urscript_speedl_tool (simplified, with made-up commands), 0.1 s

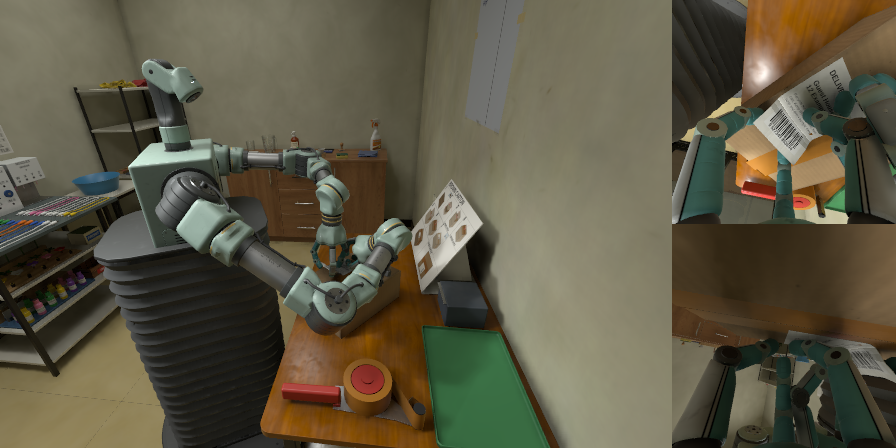R 30 538 855, -47 64 61, -87 -24 -42, 14, tips 0 -16 146, 12 8 146, -14 7 146. L -36 538 802, -7 100 -5, 79 9 60, 50, tips 0 33 147, 28 -17 147, -29 -16 147. Base. Camera 662, -1 44 90, 100 3 0

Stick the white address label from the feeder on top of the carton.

right: speedl(in_tool([0.000, 0.000, 0.000, 0.00, 0.00, 0.00]), a=5)
right: rq_move(211)
right: set_thumb([0.000, 0.000, 0.000])
right: set_index([0.000, 0.000, 0.000])
right: set_middle([0.000, 0.000, 0.000])
left: speedl(in_tool([0.001, -0.010, 0.013, 0.00, 0.00, 0.00]), a=5)
left: rq_move(164)
left: set_thumb([0.000, 0.000, 0.000])
left: set_index([0.000, 0.000, 0.000])
left: set_middle([0.000, 0.000, 0.000])
set_base([0.000, 0.000, 0.00])
